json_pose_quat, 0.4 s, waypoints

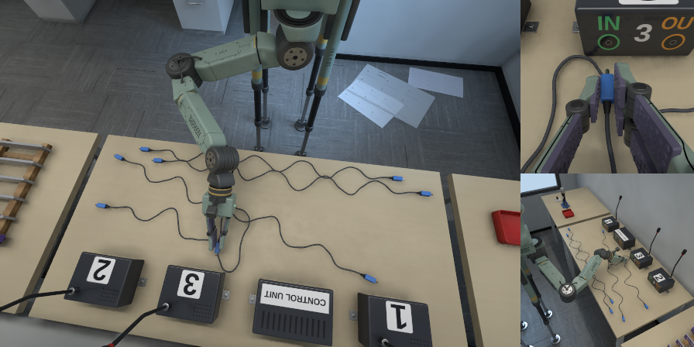R 817 -155 799, 81 0 -59, -1 -100 -1, 13. Base. Camera 867 -8 1495, -37 -7 -93, -13 99 -2
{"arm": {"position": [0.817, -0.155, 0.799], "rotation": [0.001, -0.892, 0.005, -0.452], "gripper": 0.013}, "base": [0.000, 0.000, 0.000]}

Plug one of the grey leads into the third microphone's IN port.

{"arm": {"position": [0.821, -0.155, 0.799], "rotation": [0.001, -0.892, 0.003, -0.452], "gripper": 0.000}, "base": [-0.001, 0.000, 0.000]}
